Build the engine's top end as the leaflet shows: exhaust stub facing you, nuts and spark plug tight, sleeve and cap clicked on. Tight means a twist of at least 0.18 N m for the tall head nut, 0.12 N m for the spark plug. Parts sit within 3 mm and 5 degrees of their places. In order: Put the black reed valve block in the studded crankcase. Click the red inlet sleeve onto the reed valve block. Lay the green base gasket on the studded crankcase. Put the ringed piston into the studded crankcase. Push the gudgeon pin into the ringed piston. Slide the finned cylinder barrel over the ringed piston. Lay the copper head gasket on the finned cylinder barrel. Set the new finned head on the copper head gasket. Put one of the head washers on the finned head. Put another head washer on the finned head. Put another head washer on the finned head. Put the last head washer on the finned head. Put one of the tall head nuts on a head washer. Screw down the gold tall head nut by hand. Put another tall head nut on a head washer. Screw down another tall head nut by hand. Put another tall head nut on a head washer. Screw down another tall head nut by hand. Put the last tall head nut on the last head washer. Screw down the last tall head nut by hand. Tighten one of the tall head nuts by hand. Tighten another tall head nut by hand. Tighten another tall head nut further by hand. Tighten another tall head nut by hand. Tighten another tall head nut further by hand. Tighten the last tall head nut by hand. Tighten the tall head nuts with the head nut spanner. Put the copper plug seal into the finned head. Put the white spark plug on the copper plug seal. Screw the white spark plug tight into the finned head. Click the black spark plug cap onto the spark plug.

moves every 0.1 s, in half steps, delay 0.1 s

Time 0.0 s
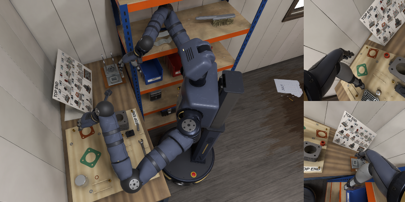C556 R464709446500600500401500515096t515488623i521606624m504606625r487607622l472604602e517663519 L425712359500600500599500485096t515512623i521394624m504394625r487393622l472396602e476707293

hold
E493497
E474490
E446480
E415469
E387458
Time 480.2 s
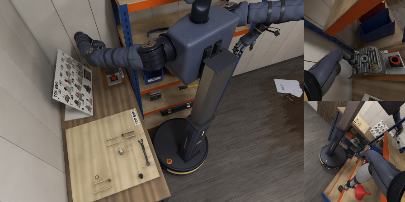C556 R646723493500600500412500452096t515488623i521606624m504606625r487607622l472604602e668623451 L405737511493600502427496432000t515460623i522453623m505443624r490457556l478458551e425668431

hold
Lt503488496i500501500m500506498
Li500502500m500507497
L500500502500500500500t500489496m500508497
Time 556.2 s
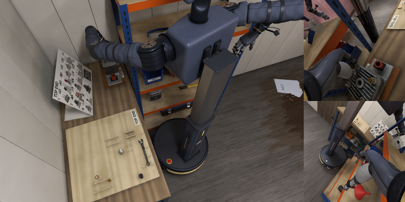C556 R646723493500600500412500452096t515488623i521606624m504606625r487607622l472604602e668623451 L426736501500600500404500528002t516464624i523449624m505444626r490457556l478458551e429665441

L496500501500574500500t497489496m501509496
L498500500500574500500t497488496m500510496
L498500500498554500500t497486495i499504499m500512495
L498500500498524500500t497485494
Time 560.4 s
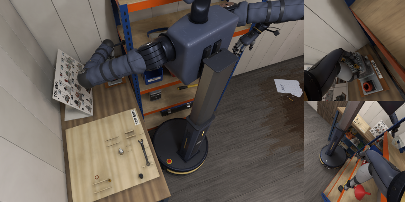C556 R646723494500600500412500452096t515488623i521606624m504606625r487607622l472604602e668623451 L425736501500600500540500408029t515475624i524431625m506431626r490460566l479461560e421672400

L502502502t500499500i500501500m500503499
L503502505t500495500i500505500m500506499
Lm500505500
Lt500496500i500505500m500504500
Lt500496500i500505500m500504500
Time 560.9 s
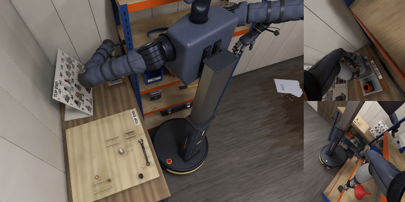C556 R646723494500600500412500452096t515488623i521606624m504606625r487607622l472604602e668623451 L425736501500600500540499408021t515472624i524435625m506436625r490460566l479461560e422672401

L500498500500506500500t500496500i500505500m500505500
L500500500500532500500t500496500i500505500m500505500
L500500500500558500500t500496500i500505500m500505500e488466501
L500500500500570500500t500496500i500505500m500505500e483452508
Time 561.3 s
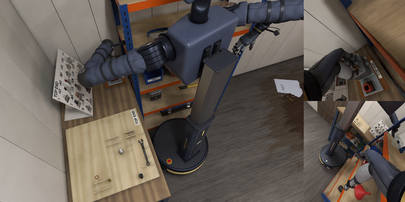C556 R646723494500600500412500452096t515488623i521606624m504606625r487607622l472604602e668623451 L426736502500600499530499405011t515467624i524441625m506441625r490460566l479461560e421671401

L498500500500570500500t500498500i500501500m501500500e486454518
L498498500500564500500t500494498i499503499m500502498r500500499l500500499
L500498500500562500500t501488495i498506497m499505497r500500497l500500498
L500498502502568500500t501483493i498509496m499508496l501500497
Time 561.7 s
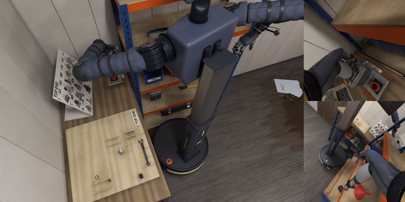C556 R646723494500600500412500452096t515488623i521606624m504606625r487607622l472604602e668623451 L426736501499600499481499402008t516465625i524443626m507443625r490460566l479461559e418663403

L500498502502574500500r500500497
L502498502502580498500t500485495i498509497m500505498r500500497l501499497
L503498503500592498500r500500497e516512578
L505498503500604500500r500500497l500500498
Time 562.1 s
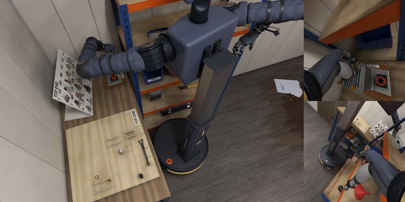C556 R645723493500600500412500452096t515488623i521606624m504606625r487607622l472604602e668623451 L425736501500600500433500426004t516463623i524443625m506446624r490460562l479461556e420667411

L504498501500610502500i498510496r500499497l500500498
L504498501498610500500
L504498499498610500500r500499498l500499498e551486614
L504498499498610502500
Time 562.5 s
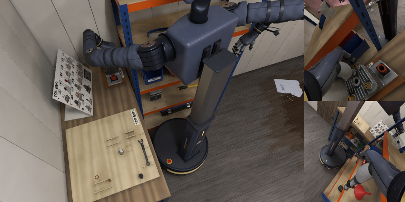C556 R645723494500600500412500452096t515488623i521606624m504606625r487607622l472604602e668623451 L426736502500600501400500496003t516464624i524444625m506446624r490459559l479460553e426668434

L503498497498610502500i498508497m500503499r500499498
L503496497498604502500
L503496497497568503500r499499499l500499499
L503498497497528503500
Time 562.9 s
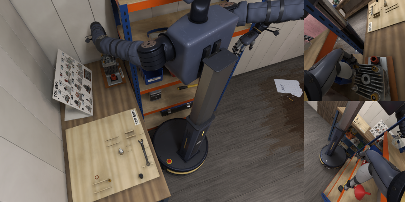C556 R646723494500600500412500452096t515488623i521606624m504606625r487607622l472604602e668623451 L426736502501600502427500569004t516464624i524444625m506447624r490458557l479460552e437665452

hold
hold
L502498498500500500500
hold
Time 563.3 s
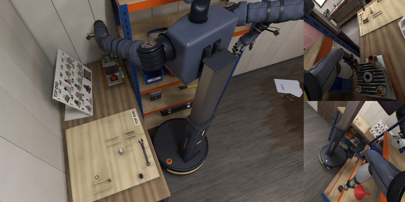C556 R645723494500600500412500452096t515488623i521606624m504606625r487607622l472604602e668623451 L426736502500600501436500577004t516464624i524444625m506447624r490458556l478459551e438665454

hold
hold
L503498497498498502500t500486495m500502499r500499499
L503498497498496502500t500494498i499503499m500501500
Lt500501500i500499500m500499500r500501500
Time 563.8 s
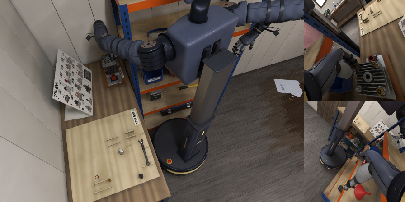C556 R645723494500600500412500452096t515488623i521606624m504606625r487607622l472604602e668623451 L426736502501600501436500577004t516464624i524444625m506447624r490458556l478459551e438665454

L503498497500492502500t500502500i500498500m500498500r500501500
L502498498500454502500t500502500i500497500m500497500
L500500498498414500500t500502500i500496500m500496500
L497502497498396498500t500508500i500490500m500488501r500500503l500501501
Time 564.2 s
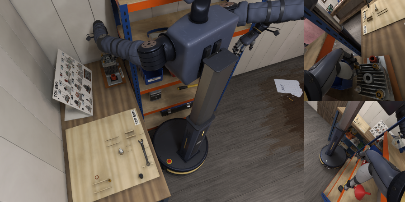C556 R646723494500600500412500452096t515488623i521606624m504606625r487607622l472604602e668623451 L427736502500600501425499566010t516468624i524442625m506445624r490458556l478459551e436665452

L495502497500392500500t500510500m500489501r500501503l501502505e445512404
L495500497500390500500t500507500m500492501r500501507l500501504
L500498498502390500500t500501500m501496500l500501503
L502500498502390500500r500500504l500500502e460502380
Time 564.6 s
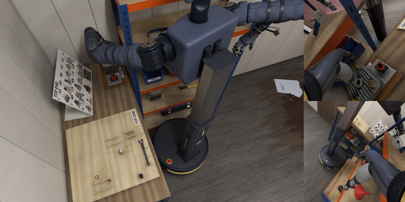C556 R645723494500600500412500452096t515488623i521606624m504606625r487607622l472604602e668623451 L426736502500600499400500493029t515477624i524432625m506433625r490459560l478460555e427668433

L500500498502392500500r500500502
L500500500502400498500r500500502l501500502
L500500500502410500500r500500502
L500500498500418500500l500500502
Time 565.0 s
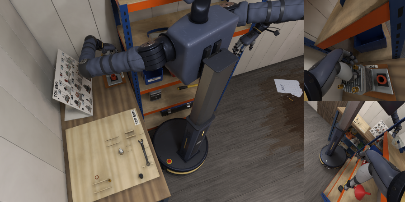C556 R646723494500600500412500452096t515488623i521606624m504606625r487607622l472604602e668623451 L426736502501600500435500424029t516476624i524432625m507431625r490460565l478461557e420668411

L502500500502428500500l500500502
L502500502502434500500
L504500499500434500500e507520476
L502500502500430500500e519554477
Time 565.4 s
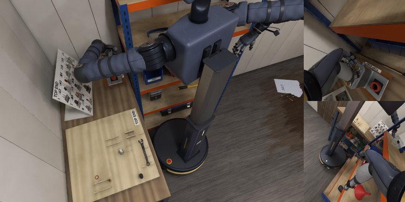C556 R646723494500600500412500452096t515488623i521606624m504606625r487607622l472604602e668623451 L426736501501600500485500401029t516476624i524432625m507431625r490459566l478461559e419665402

L500500500500424500500e527570485
L498498500502432500500
L496500501500462500500
L498500500
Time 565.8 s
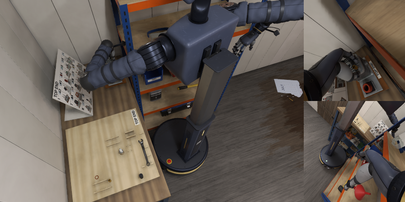C556 R646723494500600500412500452096t515488623i521606624m504606625r487607622l472604602e668623451 L426736501501600501536500407029t516476624i524432625m507431625r490459566l478461560e423676399

hold
hold
hold
L498500500500500502500t499497500i499503500m500502500
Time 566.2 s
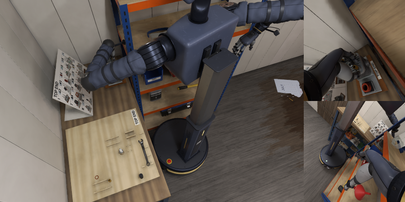C556 R646723494500600500412500452096t515488623i521606624m504606625r487607622l472604602e668623451 L426736501501600500540500408029t516476624i524432625m507431625r490459566l478461560e424677399

L494500501t499495500i499505500m500505500
L496502501500500502500t500495500i500505500
Lt500495500i500505500m500505500
Lt500496500i500505500m500505500
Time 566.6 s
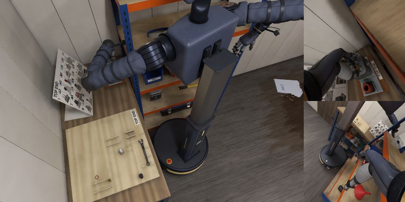C556 R646723494500600500412500452096t515488623i521606624m504606625r487607622l472604602e668623451 L425736502500600501540501408020t515471624i524437625m507436625r490459566l478461560e424677399

L500498500500506500500t500495500i500505500m500505500
L502500502498534500500t500495500i500505500m500505500
L502500502498564500500t500500499i500505500m500505500e477444505
L500500500500574500500t500501500i500506500m500505500e471424515
